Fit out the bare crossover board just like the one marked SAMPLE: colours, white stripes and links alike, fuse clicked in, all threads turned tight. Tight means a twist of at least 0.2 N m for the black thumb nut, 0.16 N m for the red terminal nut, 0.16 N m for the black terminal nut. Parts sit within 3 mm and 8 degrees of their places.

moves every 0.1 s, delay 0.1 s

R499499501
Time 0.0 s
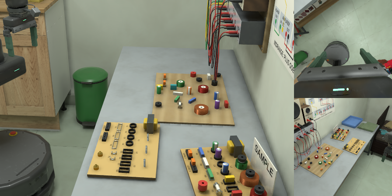C527 R387627588500600500455500411110e340524654

B502499501
B507495504
B515490508
R501501499 B522485513
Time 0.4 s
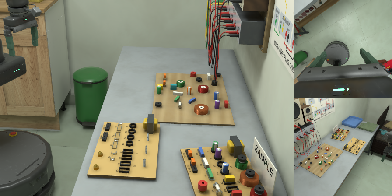C527 R391627586500600500456500410110e341524651

B529481517
B536477520
B542473523
B547470526
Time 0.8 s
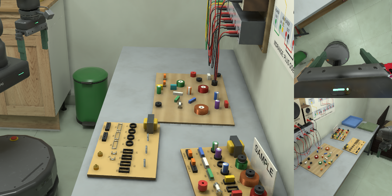C527 R407627575500600500462500407110e352524638

B551468529
B554466531
B557464533
B559462534
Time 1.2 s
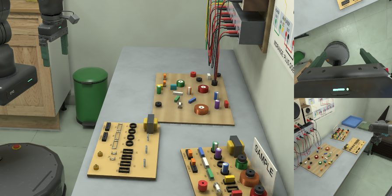C527 R428627563500600500470500405110e370524620

B561462534
B560462533
B559463533
B557464532
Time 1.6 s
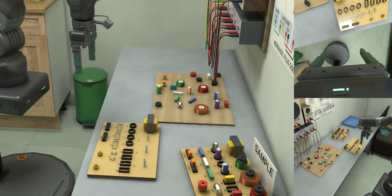C527 R456627550500600500479500402110e393524601

B554466531
B549469528
B544472525
B539475522
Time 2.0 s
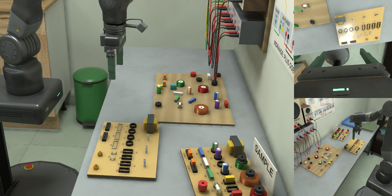C527 R480627542500600500488500401110e412524588

B534478519
B527482515
B519487511
B512492507
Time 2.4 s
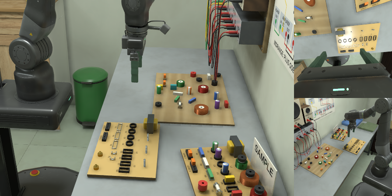C527 R494627538500600500493500400110e424524581

hold
hold
hold
hold
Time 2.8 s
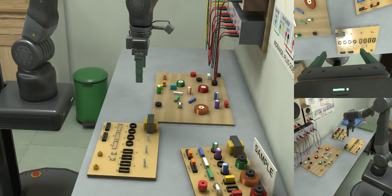C527 R495627538500600500493500400110e425524580

hold
R503500507500496500460
R508502516500491500460
R515504527500484500460
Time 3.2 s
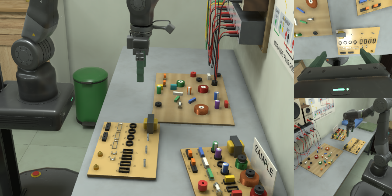C527 R497628542500600500502500400087e426524581

R520505535500478500460
R525506543500473500460
R529508549500470500467
R530508551500469500500
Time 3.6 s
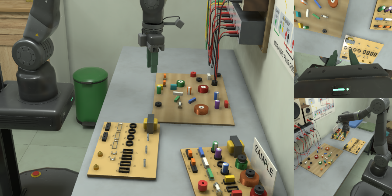C527 R507631559499600499537500407024e432526585

R530508551501469499500
R530508551501469499500
R530508551501469500500
R528509549500469500500
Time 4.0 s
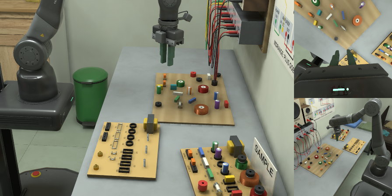C527 R522635583499600500578500438024e442529593

R526509545500472499500
R521511536501480499500
R514512525501489500500
R507512513
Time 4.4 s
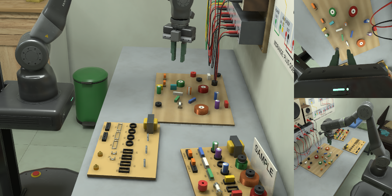C527 R530639596499600500591500459024e450534599

R502510505
R500505501501500499500
hold
R499500499
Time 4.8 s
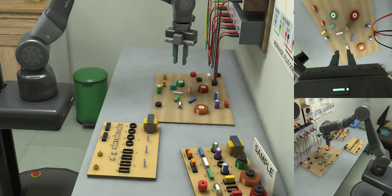C527 R531642598500600500592500460024e452535600

hold
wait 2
R498498499
hold
hold
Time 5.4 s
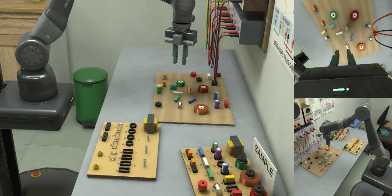C527 R531642597500600500592500460024e451535600

hold
R499507500
R498516500
R498523500
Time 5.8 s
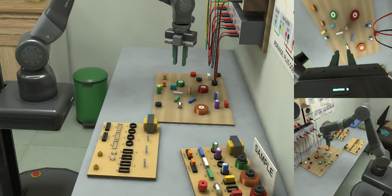C527 R531645597500600500592500460024e453536600

R498527499
R499529499
R499530499
R499529500
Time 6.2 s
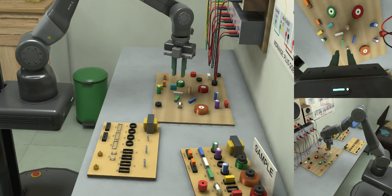C527 R530658597500600500592500460024e459540601

R498529500
R498529499
R498528499
R499524499
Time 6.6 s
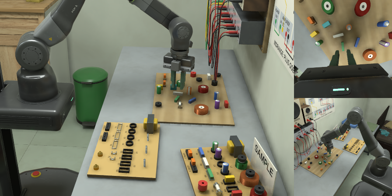C527 R530672597500600500592500460024e465546602

R499517500
R499509500
hold
hold
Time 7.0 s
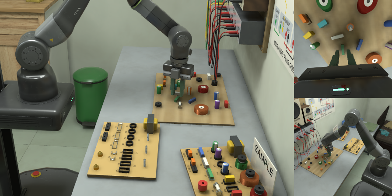C527 R530676597500600500592500460024e468548603

hold
R499505500
R499510500
R499510500
R499506500
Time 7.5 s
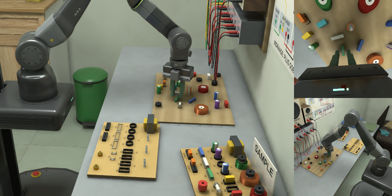C527 R530679597500600500592500460024e470550603

R499503500
hold
hold
R499499500500500500482
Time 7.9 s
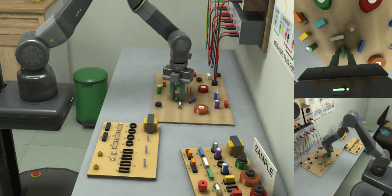C527 R530680597500600500592500460024e470550603

hold
hold
hold
hold
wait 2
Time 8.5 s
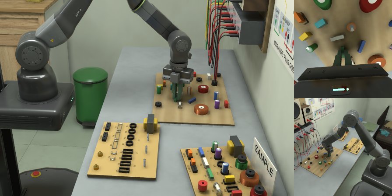C527 R530680597500600500592500460009e470550603

hold
R499492500
R499483500
R499473499
R498468497500501500500
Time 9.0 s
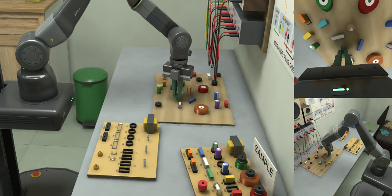C527 R530674597500600500592500460009e467547603

R490470486500508500500
R482475474500517500500
R477484466500527500500
R475493463500535500500
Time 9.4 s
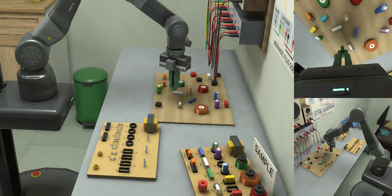C527 R522663586500600500575500434009e458539597

R474498462500539501500
R474499462499540501500
R473499463499540500500
R473499463500540500500
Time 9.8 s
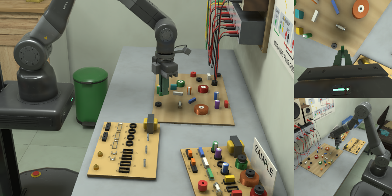C527 R513663572500600500532500405009e453535589

R474499463500539500500
R474500463499539500500
R474500463499540500500
R474499463500540500500
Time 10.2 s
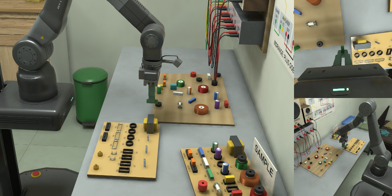C527 R502663556500600500474500404009e448533581

R474499462500539501500
R474499463500539501500
R474500463499540500500
R474500463499540500500
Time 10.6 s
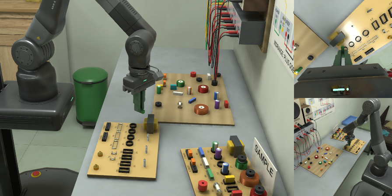C527 R489663538500600500419500441009e444532573

R474499463500539500500
R474500463500539500500
R474503464499538500500
R476508466499535501500
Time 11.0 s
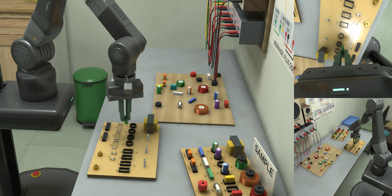C527 R480663524500600501401500487009e440532565

R482517474500522501500
R488524484500508500500
R494524493
R498519499
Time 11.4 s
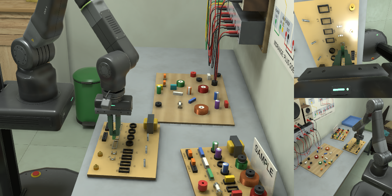C527 R474673515500600501400500507009e444537556

R500511501
hold
hold
hold
hold
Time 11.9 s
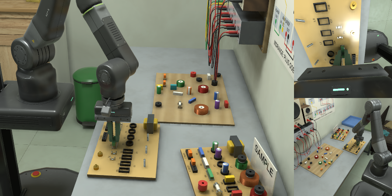C527 R474675515500600501400500507009e446538555

hold
R500499502
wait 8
R500502502
R500505504
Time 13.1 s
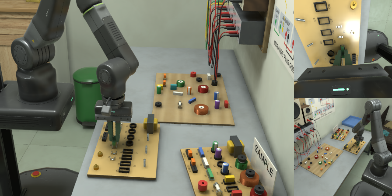C527 R474676516500600501400500507009e446538555

R500505503
R499503502
R499503501
R499504501
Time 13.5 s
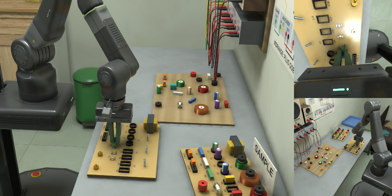C527 R474677517500600501400500507009e447539555

R499503501
R499502501
hold
R500500500
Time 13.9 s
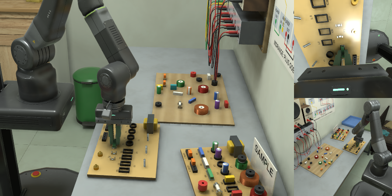C527 R474679517500600500400500507009e448540554

hold
hold
R499500501500500500510
hold
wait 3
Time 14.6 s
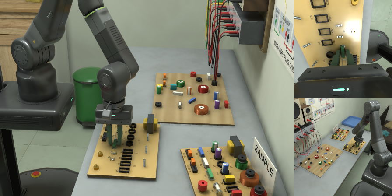C527 R474679517500600501400500507019e448540554

hold
R500494501
R500488501
R499480501
R501475503500500500505
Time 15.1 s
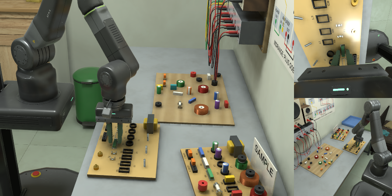C527 R474676517500600501400500507019e445537556

R509473516500496500500
R518475531500491500500
R525484544499484500500
R530493551500478500500
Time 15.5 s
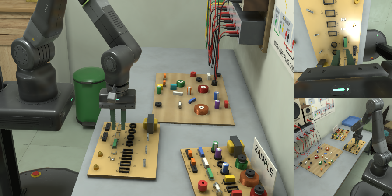C527 R481665528500600500400500494024e442532567

R533498555500475500500
R533499555500475500500
R533500555501475500500
R533500555501474500500
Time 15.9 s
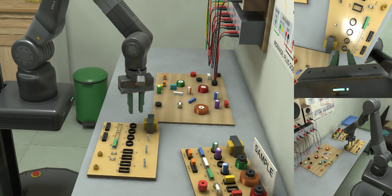C527 R494664548499600499407499463024e447533579

R533500555501474499500
R533500556501474499500
R533500555501475499500
R533500555500475500500
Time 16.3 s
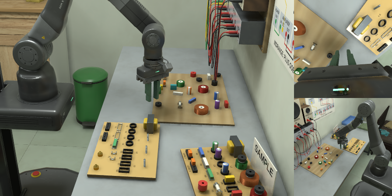C527 R510665575500600500431499427024e452535591

R534500555500474500500
R533500555501474500500
R531502552501476499500
R529506548501478499500
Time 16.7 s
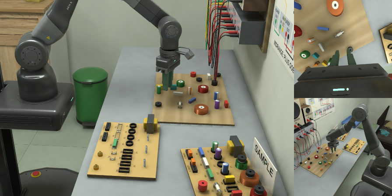C527 R523665595499600499459499409024e459541602

R522514536501486500500
R514522523501494500500
R506522511
R501518503
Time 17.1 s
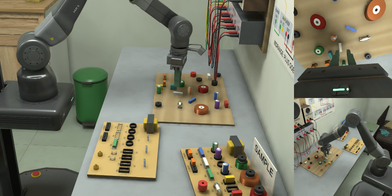C527 R532672609499600500476499403024e467548609

R499510499500500499500
hold
R499499500
hold
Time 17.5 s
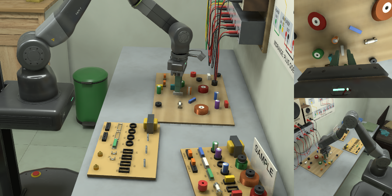C527 R532676610500600500476500403024e468549610

hold
hold
R499499498
hold
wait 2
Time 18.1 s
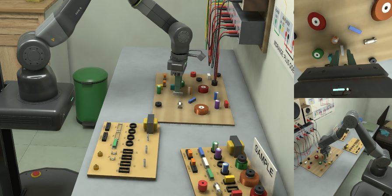C527 R532676609500600500476500403024e468549609

R500505499
R500511500
R500511500
R499508500
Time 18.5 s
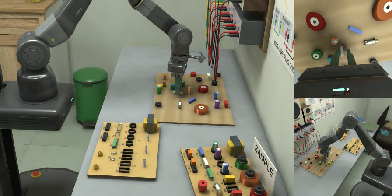C527 R532679609500600500476500403024e470551610

hold
hold
R499499499500500500483
hold
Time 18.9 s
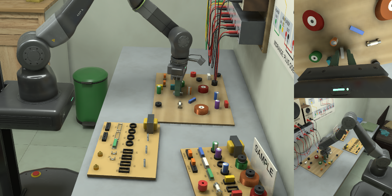C527 R532680609500600500476500403024e470552610

hold
hold
hold
hold
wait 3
